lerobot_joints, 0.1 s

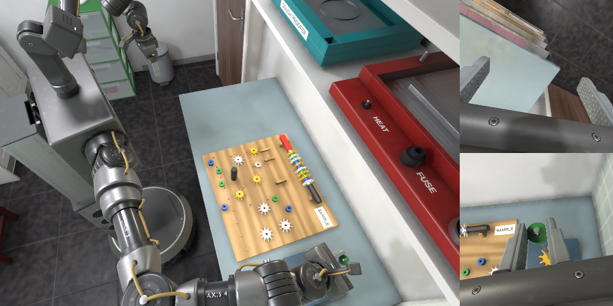R joints 54 102 -51 81 -40 13 -92, 475 -786 307, 81 -11 -58, -13 -99 0, 23. L joints 150 28 -119 137 -53 37 -162, 350 189 334, 0 0 -100, 0 100 0, 110. Torso joints 768. Base. Camera 144 -731 1017, 30 46 -83, 84 -54 1
{"right_j1.pos": 54.1, "right_j2.pos": 101.6, "right_j3.pos": -50.7, "right_j4.pos": 80.6, "right_j5.pos": -40.2, "right_j6.pos": 12.6, "right_j7.pos": -91.6, "right_grip.pos": 21, "left_j1.pos": 149.9, "left_j2.pos": 28.0, "left_j3.pos": -118.8, "left_j4.pos": 136.7, "left_j5.pos": -53.0, "left_j6.pos": 37.4, "left_j7.pos": -162.3, "left_grip.pos": 100, "t1.pos": 768.2, "forward.pos": 0.0, "left.pos": 0.0, "turn_left.pos": 0.0}

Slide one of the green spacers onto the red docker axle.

{"right_j1.pos": 53.2, "right_j2.pos": 100.9, "right_j3.pos": -49.3, "right_j4.pos": 79.7, "right_j5.pos": -42.0, "right_j6.pos": 12.4, "right_j7.pos": -92.3, "right_grip.pos": 0, "left_j1.pos": 149.9, "left_j2.pos": 28.0, "left_j3.pos": -118.9, "left_j4.pos": 136.7, "left_j5.pos": -53.0, "left_j6.pos": 37.4, "left_j7.pos": -162.3, "left_grip.pos": 100, "t1.pos": 768.1, "forward.pos": 0.0, "left.pos": 0.0, "turn_left.pos": 0.0}
